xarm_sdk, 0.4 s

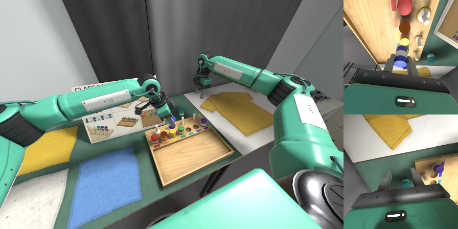R 650 -444 144, 1 0 -100, -100 0 -1, 54. L 488 -187 152, -8 -40 -91, 98 -21 0, 34. Base. Camera 133 -35 534, 69 -29 -66, -39 -92 0
right.set_servo_cartesian([649.8, -444.0, 143.7, -179.6, -0.2, -89.8])
right.set_gripper_position(416)
left.set_servo_cartesian([488.3, -187.1, 152.2, 179.9, 24.0, 78.1])
left.set_gripper_position(262)
base.move(0.0, 0.0, 0.0)

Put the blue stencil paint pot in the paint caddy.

right.set_servo_cartesian([650.0, -443.8, 144.0, -179.5, -0.1, -89.8])
left.set_servo_cartesian([492.5, -283.7, 150.5, 180.0, 24.4, 76.7])
left.set_gripper_position(249)
